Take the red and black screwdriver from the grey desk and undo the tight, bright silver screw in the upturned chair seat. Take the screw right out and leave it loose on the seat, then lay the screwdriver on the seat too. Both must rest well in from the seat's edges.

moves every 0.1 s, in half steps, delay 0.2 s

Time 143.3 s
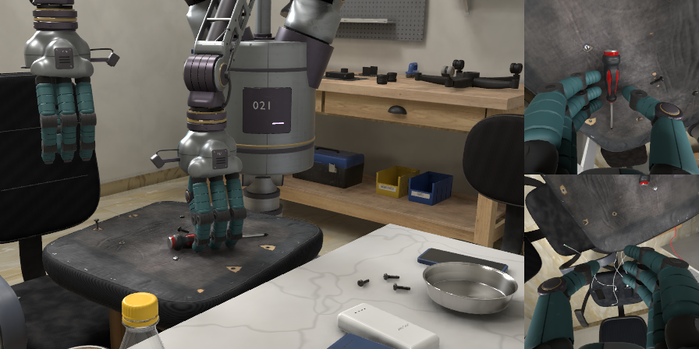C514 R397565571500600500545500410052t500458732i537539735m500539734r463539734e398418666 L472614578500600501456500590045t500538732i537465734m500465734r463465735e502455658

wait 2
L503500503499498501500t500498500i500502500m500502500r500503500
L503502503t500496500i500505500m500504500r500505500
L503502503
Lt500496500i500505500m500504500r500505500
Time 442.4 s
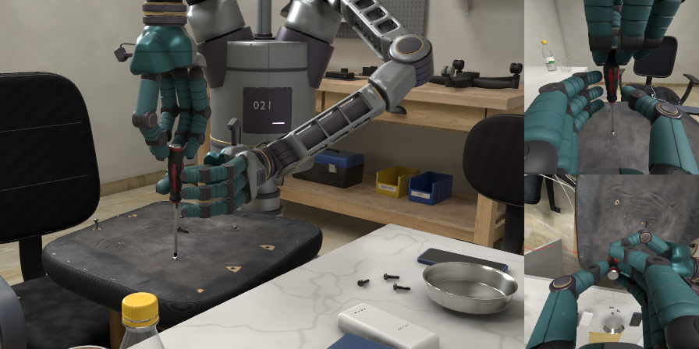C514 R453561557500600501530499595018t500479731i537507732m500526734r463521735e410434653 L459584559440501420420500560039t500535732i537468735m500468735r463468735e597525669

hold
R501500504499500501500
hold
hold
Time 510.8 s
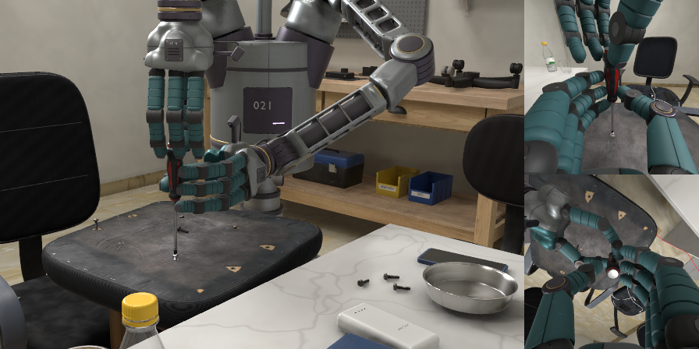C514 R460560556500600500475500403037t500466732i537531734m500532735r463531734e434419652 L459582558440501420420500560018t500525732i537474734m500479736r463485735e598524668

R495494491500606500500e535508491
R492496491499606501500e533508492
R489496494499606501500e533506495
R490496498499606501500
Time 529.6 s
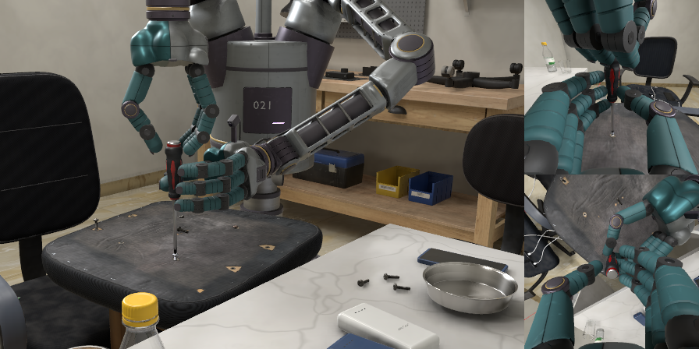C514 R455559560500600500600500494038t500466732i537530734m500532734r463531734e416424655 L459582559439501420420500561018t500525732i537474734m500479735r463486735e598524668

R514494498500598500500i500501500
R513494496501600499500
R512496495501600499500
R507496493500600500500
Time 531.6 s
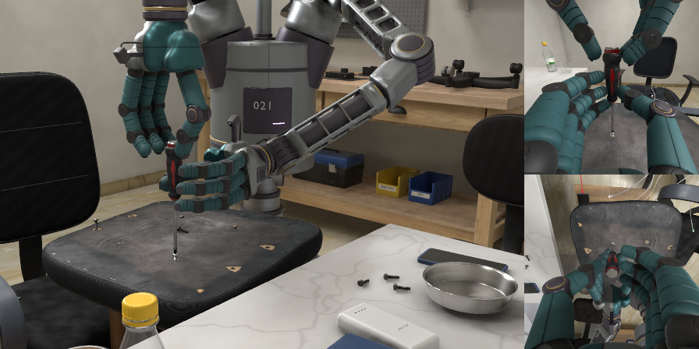C514 R453559554501600500434501575037t500466732i537531735m500531734r463531734e452416652 L459582559440501420420500560018t500525732i537474734m500479735r463486735e598524668

R500496508500550503500
hold
R500498503501498501500
hold
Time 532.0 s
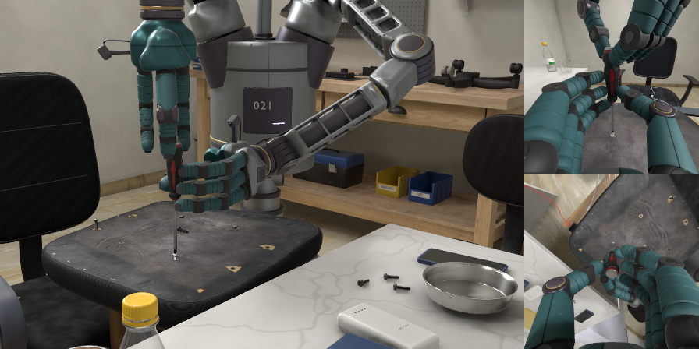C514 R452559556501600500483501599037t500466732i537531735m500531734r463531734e458414653 L459582559439501420420500561018t500525732i537474734m500479735r463486735e598524668

Rt500503500i500496500m500497500r500497500
Rt500504500i500495500r500496500
Rt500504500i500495500m500496500
R501496501t500504500i500495500m500496500r500496500
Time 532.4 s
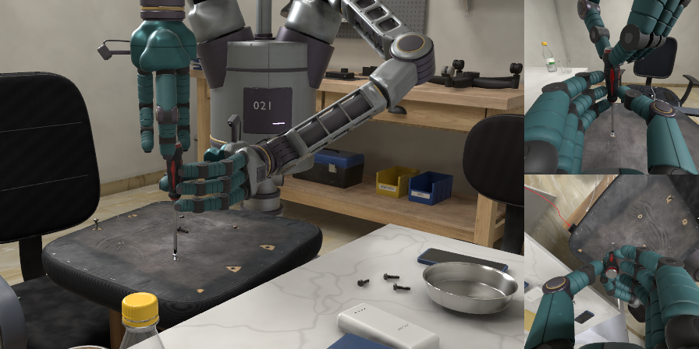C514 R452559556500600500482500598035t500467732i537530735m500530734r463530734e458415653 L459582559440501420420500561018t500525732i537474734m500479735r463486735e598524668

Rt500504500i500495500r500496500
Rt500504500i500495500m500496500r500496500 Lt500496499m500503499r500504498
Rt500504500i500495500r500496500
Rt500504500i500495500m500496500r500496500
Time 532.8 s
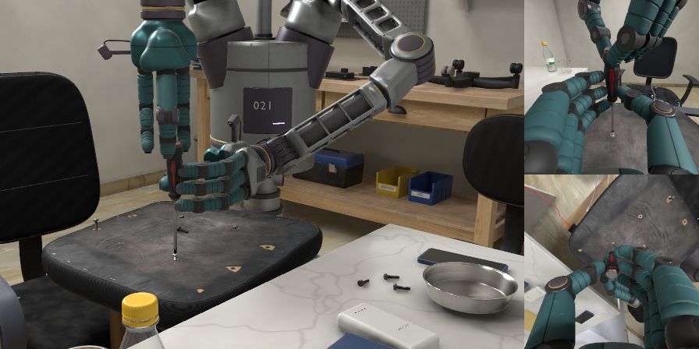C514 R452559556500600500481500598025t500473732i537523735m500526734r463524734e458415653 L459582559440501420420500560018t500525732i537474734m500479735r463486735e598524668

Rt500500501i500495500m500501500r500496500
Rt500499500i500495500r500496500
Ri500495500r500496500
Ri500495500r500496500
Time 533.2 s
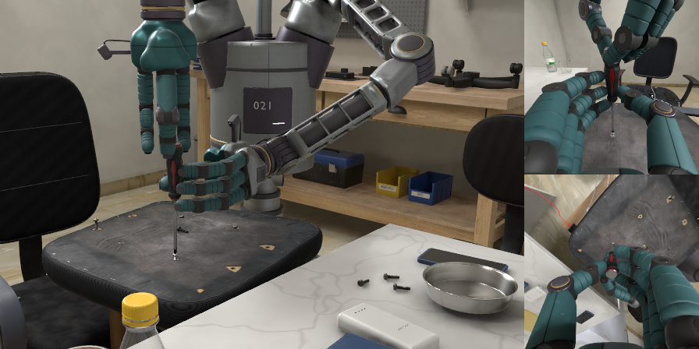C514 R452559556500600500481500598024t500474732i537517735m500526734r463520734e458415653 L459582559439501420420500561018t500525732i537474734m500479735r463486734e598524668

Ri500495500r500501500
Ri500495500
Rt500503499i500499499m500499500r500499499
Rt500506498i500500499m500498499r500496499
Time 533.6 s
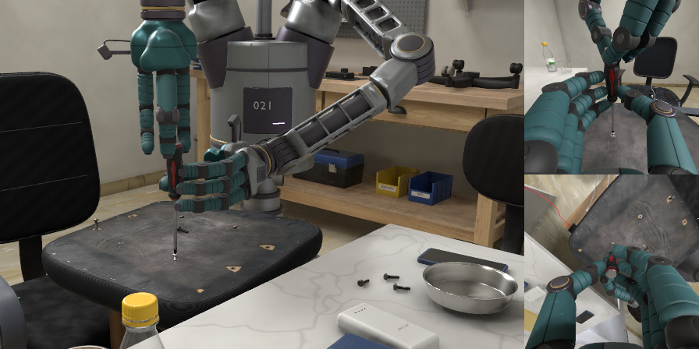C514 R452559556500600500481500598025t500473732i537512735m500526734r463519735e458415653 L459582558439501420420500561018t500525732i537474734m500479735r463486734e598524668

hold
R500500503t500505498i500500499m500497499
R501502501500490500500t500506498i500499499m500496499r500496499e510518491
R504502499500460500500t500507498i500498499e505518490
R506502495499432501500t500508498m500495499r500495499
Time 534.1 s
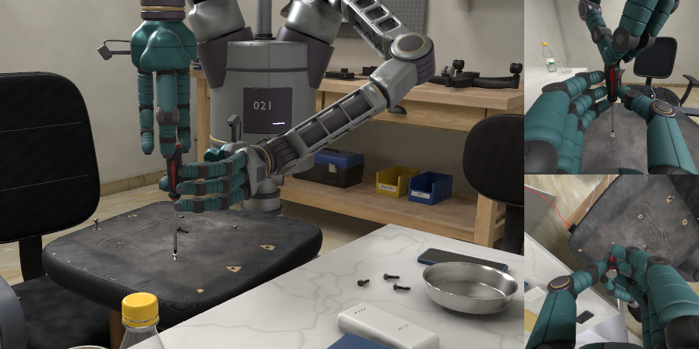C514 R452559556500600500481500598022t500476731i537511733m500526734r463518734e459415653 L459582559439501420420500561018t500526732i537474734m500479735r463486734e598524668

R506502495499414501500t500508497i500498499m500494498r500495498
R507502496500400500500t500508497i500498499
R511502498500392500500 Li500502500r500502499
R511502498499390499500r500494498
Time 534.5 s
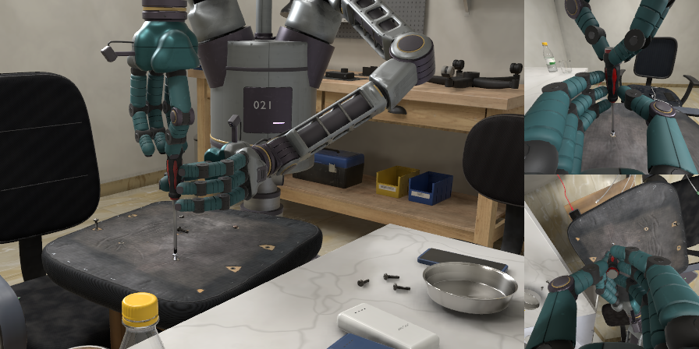C514 R454559554500600500426500568020t500477731i537509732m500525734r463518734e454416652 L459582559440501420420500560018t500527733i537475734m500480735r463487734e598524668

R513502499499390499500
R513502502499390499500
R514502506499390499500
R514502509499390499500
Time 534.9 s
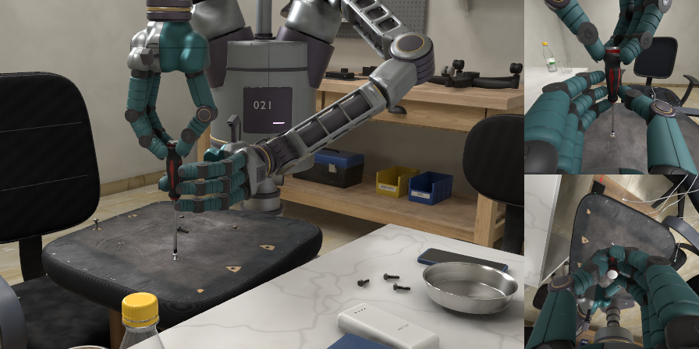C514 R456559553500600500400500501019t500477730i537508732m500525734r463517734e448418651 L459582559440501420420500560018t500527733i537475734m500480735r463487734e598524668

R512502513499390499500
R510502515499390499500e460514498
R508502515500390500500e459518496
R506502516500390500500
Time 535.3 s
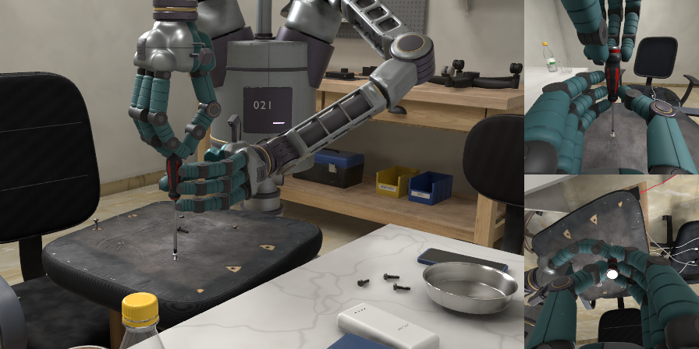C514 R459559555500600500440500420019t500478730i537508732m500525734r463518734e441418652 L459582559440501420420500560018t500527733i537474734m500480735r463487734e598524668

R503500516501390499500 L500494500
R501500516501392499500
R499502517500394497500
R498502515500396497500
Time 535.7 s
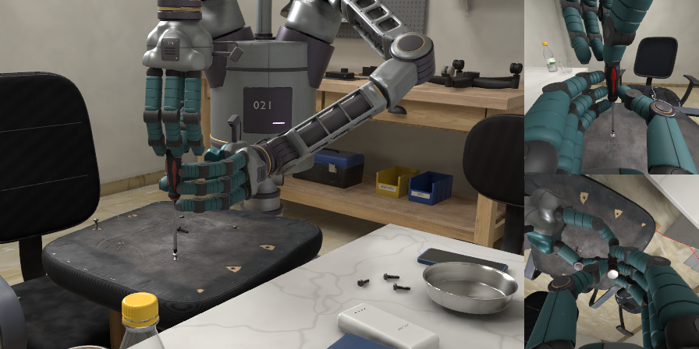C514 R459559557499600500508500400019t500478730i537508732m500525734r463518734e433418653 L459582559440501420420500560018t500526732i537474734m500480735r463487734e598524668

R494502514500396500500
R495502512500396500500
R495502510501398499500
R491502508501400499500e462536494
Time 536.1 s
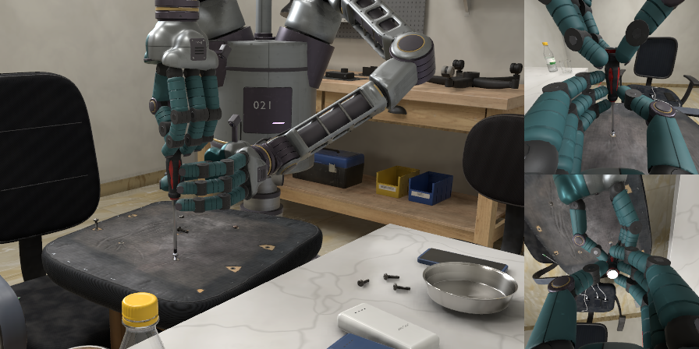C514 R458559559499600499577500436019t500478730i537508732m500525734r463518734e425419654 L459582559440501420420500560018t500526732i537474734m500480735r463487734e598524668

R491502505501400499500e463536495 Lr500501500
R491502502500398500500e466536495
R492502500500398500500e472536493
R493502498500400500500
